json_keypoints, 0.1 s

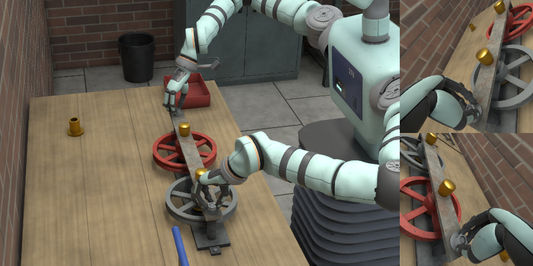R 514 -223 112, -1 0 -100, 81 58 -1, 10, tips 10 30 103, 19 54 105, 3 52 104. L 512 222 112, -1 0 -100, -81 59 0, 8, tips 16 -28 103, 22 -47 104, 3 -51 105. Base. Camera 760 1247 970, -18 -83 -53, -98 21 0
{"right": {"points": [515.1, -223.0, 231.9, 501.6, -232.1, 112.0, 526.3, -214.4, 111.7], "thumb": [10.3, 29.6, 103.3], "index": [19.4, 53.6, 105.1], "middle": [3.5, 51.6, 103.8]}, "left": {"points": [512.7, 221.7, 232.1, 500.5, 229.8, 112.1, 523.1, 213.3, 112.0], "thumb": [16.2, -28.5, 103.3], "index": [22.1, -47.3, 103.7], "middle": [2.7, -50.9, 104.7]}, "base": [0.0, 0.0, 0.000]}

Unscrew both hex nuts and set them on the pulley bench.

{"right": {"points": [516.7, -221.5, 231.1, 510.6, -230.7, 111.2, 520.6, -213.4, 111.1], "thumb": [16.3, 33.6, 102.3], "index": [17.4, 47.6, 103.1], "middle": [3.5, 52.6, 103.8]}, "left": {"points": [514.0, 223.2, 231.6, 503.4, 224.7, 111.6, 523.0, 220.9, 111.5], "thumb": [12.2, -35.5, 101.3], "index": [17.1, -46.3, 103.7], "middle": [3.7, -47.9, 103.7]}, "base": [0.1, 0.1, 0.000]}
